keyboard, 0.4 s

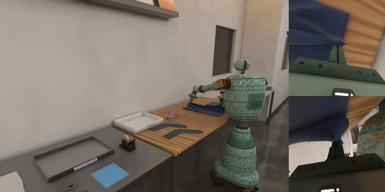R 950 597 2175, -65 39 -65, 71 0 -71, 4. L 624 635 2393, -36 91 -21, -73 -14 67, 3. Base. Camera 706, 0 22 98, 100 1 0

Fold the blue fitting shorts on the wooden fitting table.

R> d27 f19 w29 i4 l4 x1 L> d17 f9 w17 i2 e1 l1 x1
